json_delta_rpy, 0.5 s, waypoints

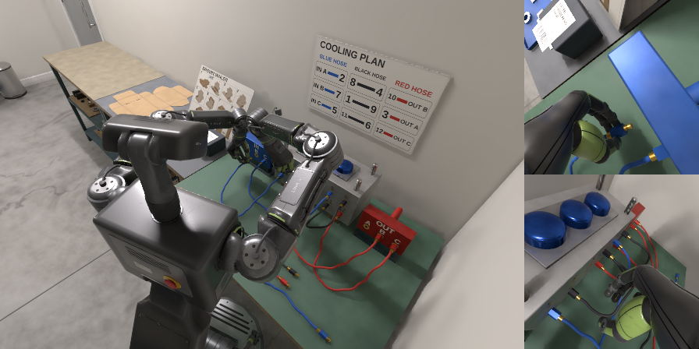R 503 -99 198, 15 11 -98, -17 -98 -14, 30, tips 15 24 124, 24 69 125, 7 69 125, -10 40 66, -22 39 59. L 587 92 91, -16 -50 -85, -22 -82 53, 9, tips 14 -34 123, 23 -59 125, 7 -58 125, -10 -43 56, -22 -41 51. Base. Camera -246 -342 922, 66 28 -70, 41 -91 2

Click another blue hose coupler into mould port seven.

{"right": {"position": {"x": 0.5, "y": -0.6, "z": -0.2}, "thumb": {"thumb_x": 0.0, "thumb_y": 0.0, "thumb_z": 0.3}, "index": {"index_x": 0.0, "index_y": 0.0, "index_z": 0.3}, "middle": {"middle_x": -0.3, "middle_y": 0.3, "middle_z": 0.1}, "ring": {"ring_x": 0.0, "ring_y": -0.1, "ring_z": -0.2}, "little": {"little_x": 0.2, "little_y": 0.0, "little_z": 0.1}}, "left": {"position": {"x": 32.2, "y": -11.4, "z": -2.0}, "rotation": {"roll": 0.3, "pitch": 1.8, "yaw": 0.8}, "grip": 0.00, "thumb": {"thumb_x": 5.1, "thumb_y": -26.7, "thumb_z": -11.3}, "index": {"index_x": -2.6, "index_y": 15.1, "index_z": -5.9}, "middle": {"middle_x": -1.0, "middle_y": 13.1, "middle_z": -6.8}, "ring": {"ring_x": -0.1, "ring_y": -0.3, "ring_z": -0.3}, "little": {"little_x": 0.4, "little_y": 0.0, "little_z": 0.0}}}
